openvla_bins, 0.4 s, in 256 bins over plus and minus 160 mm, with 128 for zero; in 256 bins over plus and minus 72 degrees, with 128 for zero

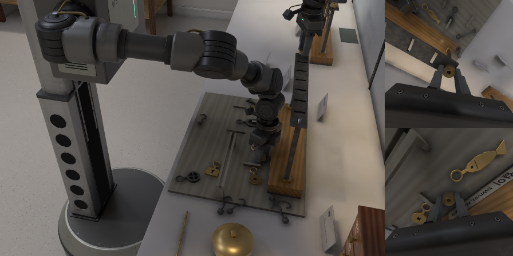R 230 92 1275, 0 77 63, 69 -46 56, 28. L 370 -261 1284, 0 77 64, -11 -63 77, 27. Base. Camera 1647, 1 -77 -64

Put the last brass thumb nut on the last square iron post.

111 101 109 128 130 130 0 128 128 128 128 128 128 0 128 128 128
